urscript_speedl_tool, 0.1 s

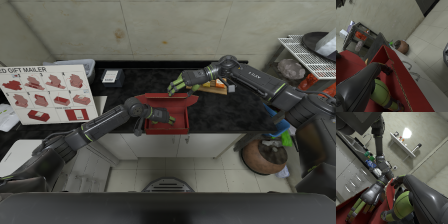R 47 413 383, -56 83 -6, -79 -55 -28, 75, tips 17 2 125, 24 93 125, 6 91 126, -9 40 66, -21 39 59. L -29 603 347, 2 97 25, -100 2 1, 90, tips 15 6 124, 23 -100 125, 7 -98 125, -10 -40 66, -21 -39 59. Base. Head 0 55. Camera 1413, 0 82 57, 100 0 0

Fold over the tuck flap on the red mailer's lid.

speedl(in_tool([0.000, 0.000, 0.000, 0.00, 0.00, 0.00]), a=5) # right
rq_move(66) # right
set_thumb([0.057, 0.018, 0.010]) # right
set_index([-0.010, -0.025, 0.007]) # right
set_middle([0.000, -0.021, 0.000]) # right
set_ring([0.000, 0.000, 0.000]) # right
set_little([0.000, 0.000, 0.000]) # right
speedl(in_tool([0.000, 0.000, 0.000, 0.00, 0.00, 0.00]), a=5) # left
rq_move(60) # left
set_thumb([-0.001, -0.060, 0.000]) # left
set_index([-0.010, 0.036, 0.005]) # left
set_middle([0.000, 0.030, 0.000]) # left
set_ring([0.001, 0.001, -0.026]) # left
set_little([0.000, -0.001, -0.029]) # left
set_base([0.000, 0.000, 0.00])
set_head([0.00, 0.00])
